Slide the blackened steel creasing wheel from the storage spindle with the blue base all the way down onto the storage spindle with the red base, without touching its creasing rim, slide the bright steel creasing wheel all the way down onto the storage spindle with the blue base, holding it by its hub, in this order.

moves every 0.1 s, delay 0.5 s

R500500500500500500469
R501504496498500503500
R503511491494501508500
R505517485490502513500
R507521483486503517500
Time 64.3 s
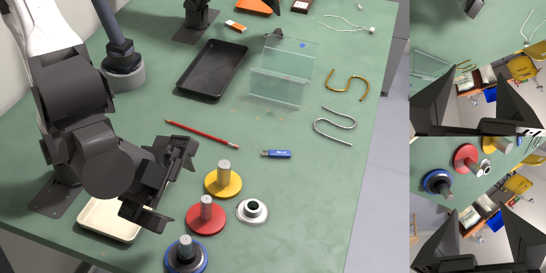C544 R495637357571569512535449579075 L556636505557578474579457544075

R505523482484505519500
R502525484483506520500
R499524486482506518500
R498523490481506517500
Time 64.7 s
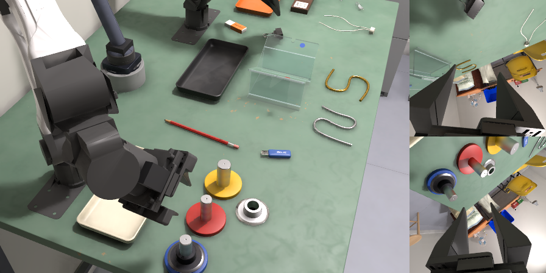C544 R495639356567573510538454580044 L556636505557578474579457544075

R497520493484505513500
R498517495488504508500
R499514497493503504500
hold
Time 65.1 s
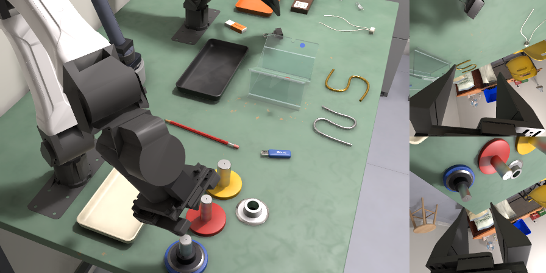C544 R496646350549587493550479584044 L556636505557578474579457544075

hold
hold
R499505500500500501500
R497513497500500503500
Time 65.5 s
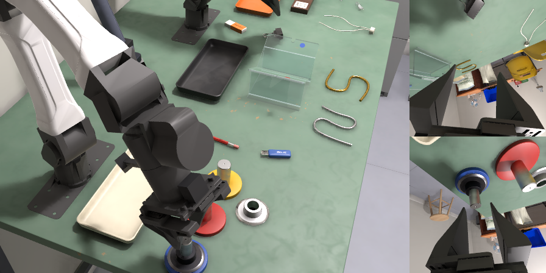C544 R495652348536590475556501583044 L556636505557578474579457544075

R496522494500500504500
R496527496
R497525498
R498518499500500501500
R499511498
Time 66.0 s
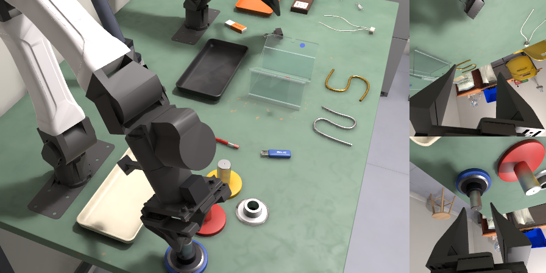C544 R495653347535590473556503583044 L556636505557578474579457544075

hold
R497505499
hold
R497504500500500501460
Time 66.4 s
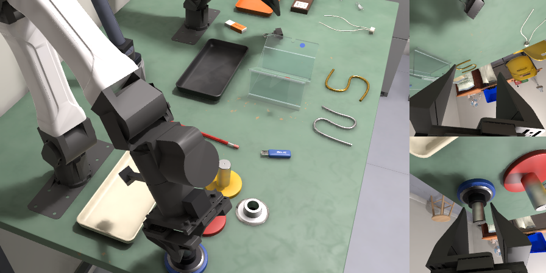C544 R494660346533591474556504583044 L556636505557578474579457544075

R498503499500500501460
R498503499500500501460
hold
hold
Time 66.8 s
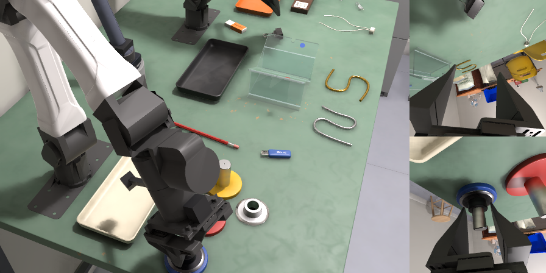C544 R495662346533591474556504583044 L556636505557578474579457544075

hold
R502485498499500499500
R505467497498500497500
R505454496
R505449497497499497500
R507453502497494495500
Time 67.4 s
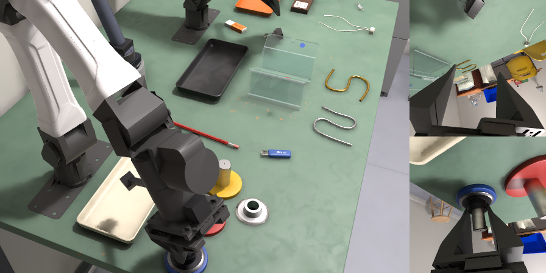C544 R495662346533591474555503583031 L556636505557578474579457544075

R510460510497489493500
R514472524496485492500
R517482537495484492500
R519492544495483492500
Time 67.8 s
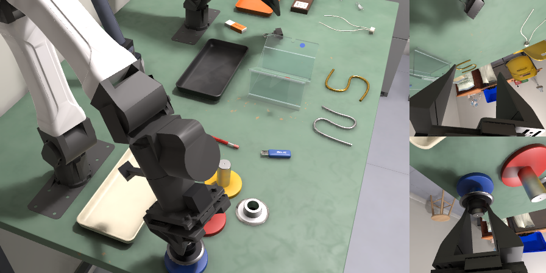C544 R495654347533591474555503583031 L556636505557578474579457544075

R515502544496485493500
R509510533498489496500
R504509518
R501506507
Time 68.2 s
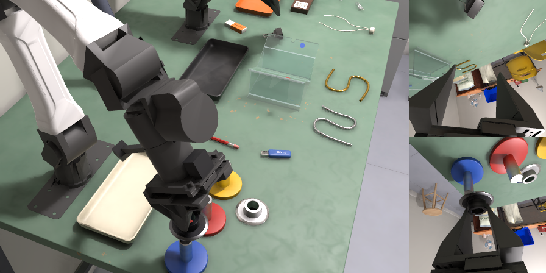C544 R497644351541588476546503589031 L556636505557578474579457544075

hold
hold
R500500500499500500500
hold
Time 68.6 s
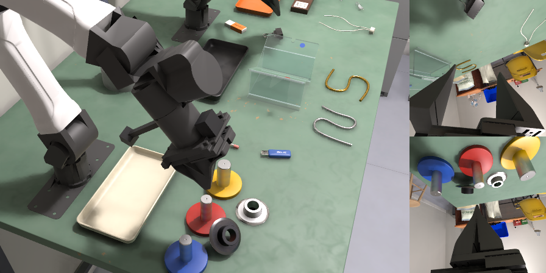C544 R503644364551584480530504595000 L556636505557578474579457544075

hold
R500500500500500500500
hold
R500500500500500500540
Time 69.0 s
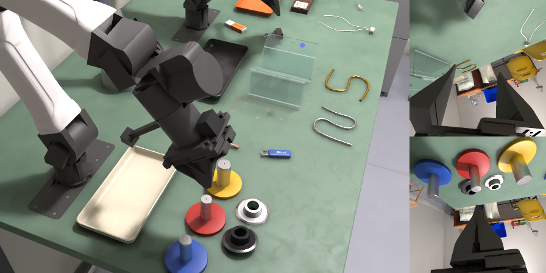C544 R503645365551584481529504596000 L556636505557578474579457544075

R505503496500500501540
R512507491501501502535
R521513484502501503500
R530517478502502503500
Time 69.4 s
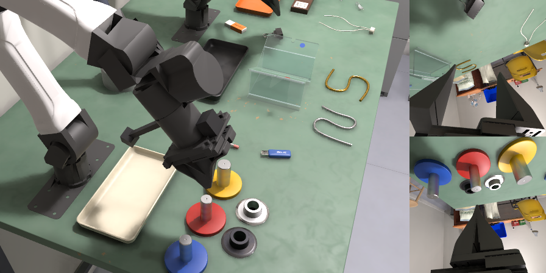C544 R503645365551584481529504596000 L556636505557578474579457544075

R532519475502503504500
R529521476502504506500
R521519480502505507500
R515514485501504505500
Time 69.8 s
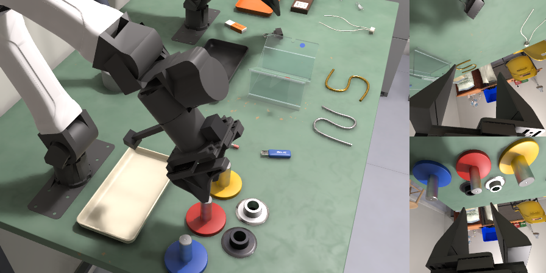C544 R504647364549585482529504595044 L556636505557578474579457544075

R511508489501503503500
R507503493
hold
hold
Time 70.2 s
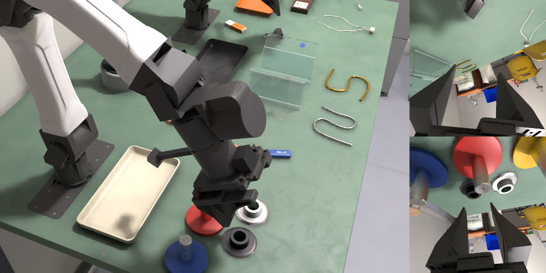C544 R513654357542589483532503595044 L556636505557578474579457544075

R503509498499501499500
R504519499
R502524500
R499524501
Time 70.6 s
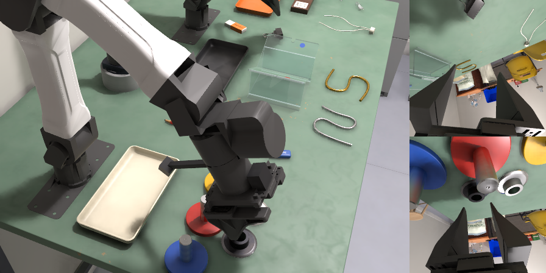C544 R515657355537591484534503594044 L556636505557578474579457544075

R498518501
R499512501
hold
hold
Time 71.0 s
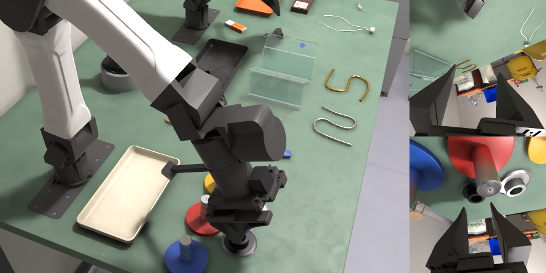C544 R517659354539590483535503594044 L556636505557578474579457544075

R499505501
R499505501500500501460
R498505501500500501460
R498504501500500501460
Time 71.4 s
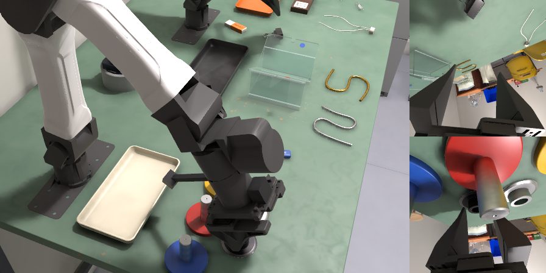C544 R516664354539591483535503594044 L556636505557578474579457544075

R499504501500500501490
R499504501500500501490
R498504501500500501490
hold
hold
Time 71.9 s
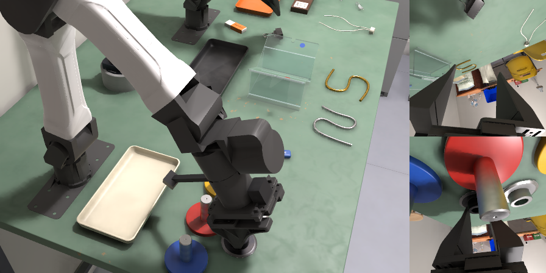C544 R517664354539590483535503594031 L556636505557578474579457544075

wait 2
R503485498499500498500
R507466496498499494500
R508448500497497492500
R506438505496495490500
R492445513496495490500
R476460523497494491500
R466477528497495493500
R462492527498497495500
R472503520498498497500
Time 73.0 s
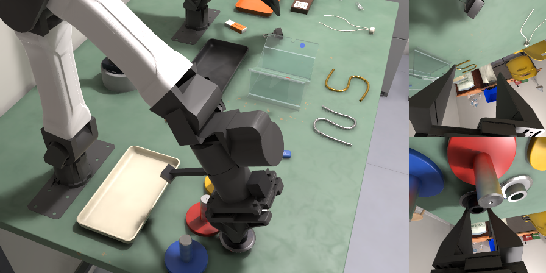C544 R516659355540590483534502594031 L556636505557578474579457544075

R485506512499499497500
hold
R500501502
hold
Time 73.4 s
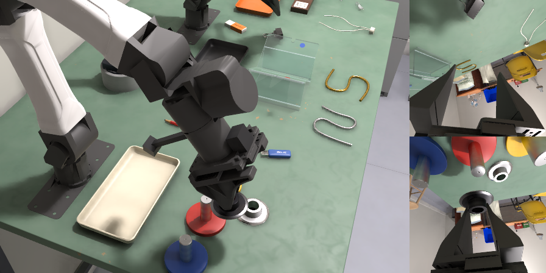C544 R510644360549585482530503595031 L556636505557578474579457544075

R504496500
R504496500
R504502500500500498500
R503509501501501499500
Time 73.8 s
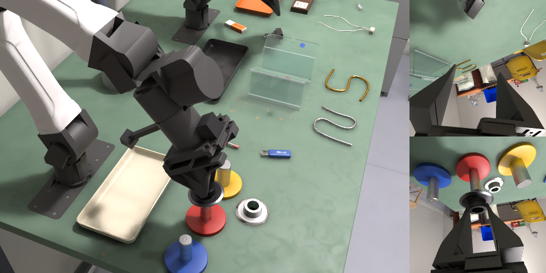C544 R502646365551584482528504596031 L556636505557578474579457544075

R504511500
R505509500501500498500
R508502500500499498500
R510497499500499499500
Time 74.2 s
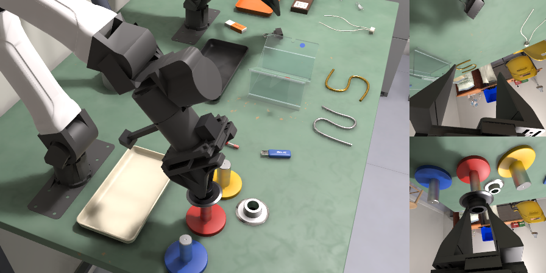C544 R502647366551584482528504596031 L556636505557578474579457544075

R509497498500500503500
R509498498501500506500
R507500498502500507500
R507501498502500505500
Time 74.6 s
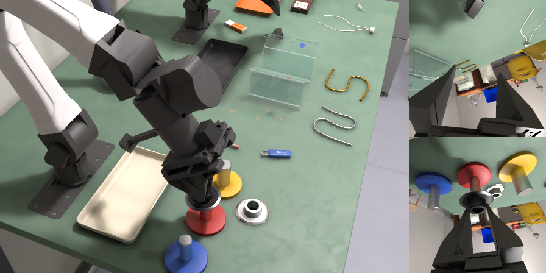C544 R502650366550585483529503596031 L556636505557578474579457544075

hold
hold
R506496498
hold
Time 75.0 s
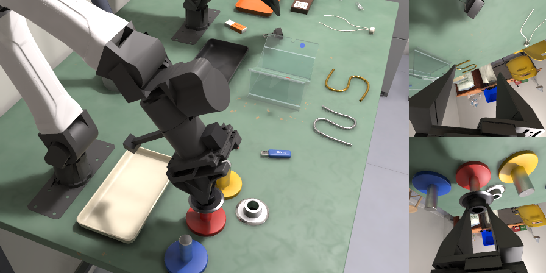C544 R503650366546587484528503596031 L556636505557578474579457544075

hold
R505505499
R504514499
R503520499
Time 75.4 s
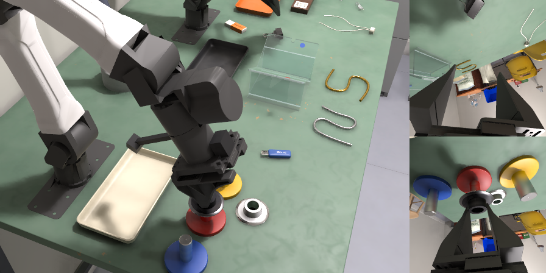C544 R503652366540590486528502596031 L556636505557578474579457544075

R502522499
R502520500
R502517500
R501511500500500500500
R499507501500500501513
hold
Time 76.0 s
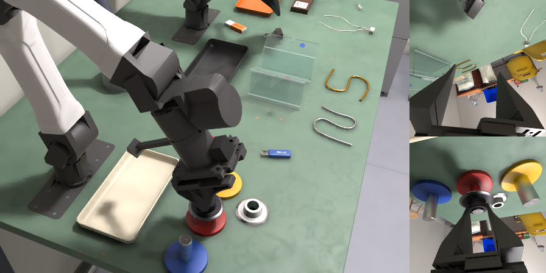C544 R503656365541590486528503596031 L556636505557578474579457544075

R499504501500500501500
hold
hold
R501502500500500500500
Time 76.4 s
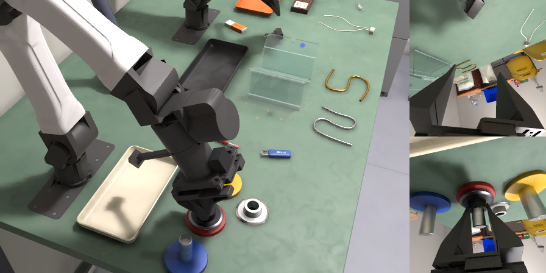C544 R503661366541590485528503596031 L556636505557578474579457544075

hold
hold
R502487500499500499500
R504471499499500498500
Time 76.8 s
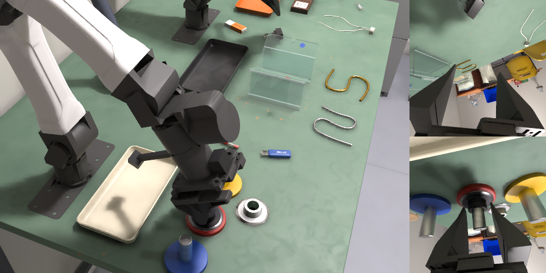C544 R503662366540590486528503596044 L556636505557578474579457544075

R507457500
R513453500
R528468503498499499500
R542486506
R550506509
R547517509500500502500
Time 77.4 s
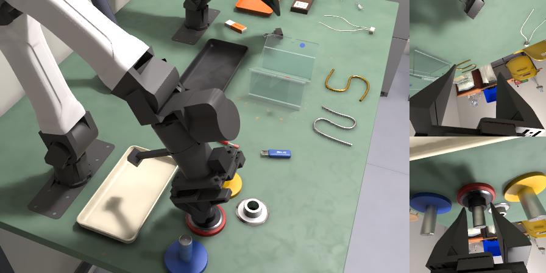C544 R502660366540591486528503596044 L556636505557578474579457544075

R533523507500500502500
R520524504500500502500
R511517501
hold
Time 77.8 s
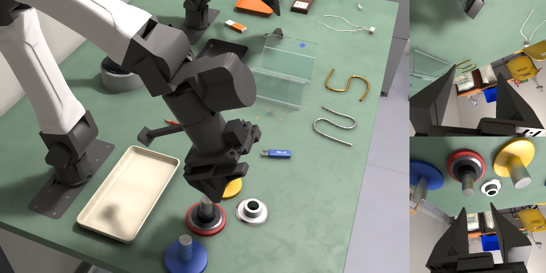C544 R510648366542590485527504596044 L556636505557578474579457544075

hold
hold
R501511502
R502519503
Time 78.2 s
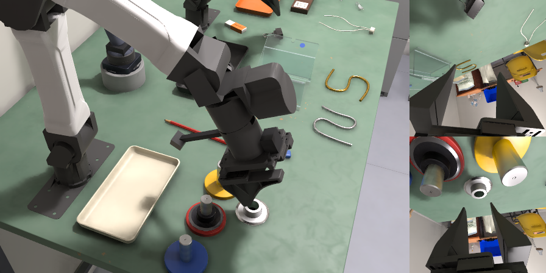C544 R521655369538591486526504596044 L556636505557578474579457544075

R501524503
R499523503
R499517502
R500512502
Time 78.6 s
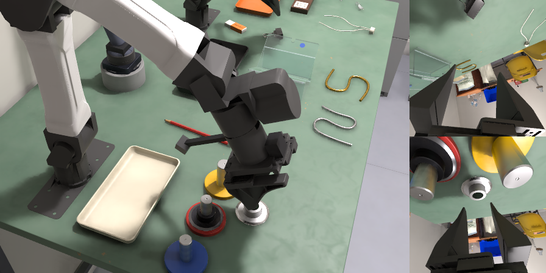C544 R523656369539591486526504596044 L556636505557578474579457544075

hold
hold
hold
R498505501500501501460
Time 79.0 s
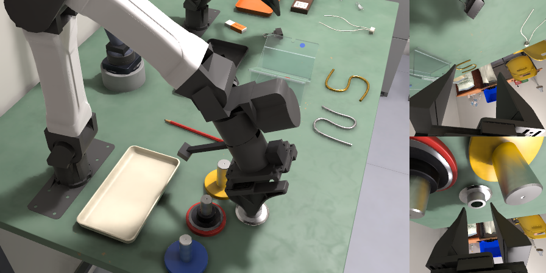C544 R523662369539591486527504596044 L556636505557578474579457544075

R498505501500501501460
R498505502500500501469
hold
hold
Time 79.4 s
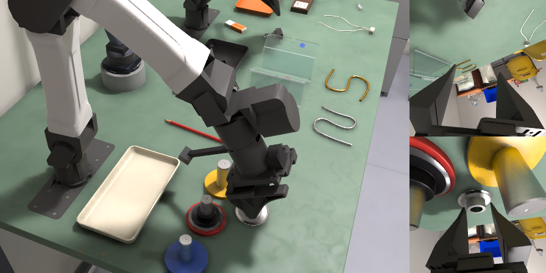C544 R524664369540591486526504596044 L556636505557578474579457544075

hold
R502483499499502497500
R505462495497504494500
R499443486496509492500
R492434476495513490500
R478445469496514491500
R463463465497513494500
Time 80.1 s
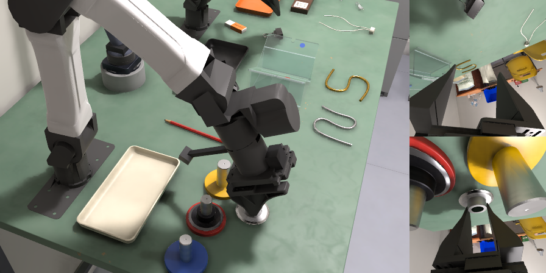C544 R524664369540591485527504596031 L556636505557578474579457544075

R456478462498511495500
R453489461498509494500
R453497465498508495500
R458501470498508496500
